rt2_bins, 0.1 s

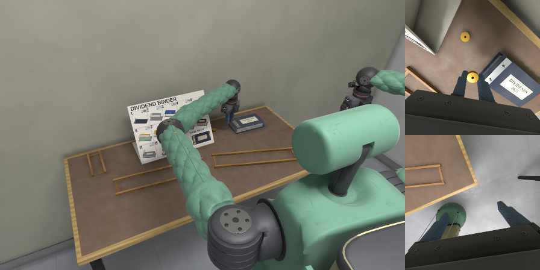R 550 -528 288, 0 0 -100, 0 -100 0, 110. L 930 -89 97, -1 0 -100, 51 -86 0, 24. Base. Camera -267 434 996, 75 -23 -61, -28 -96 2

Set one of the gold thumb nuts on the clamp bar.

0 128 128 128 128 128 128 0 131 126 128 128 128 167 216 128 128 128
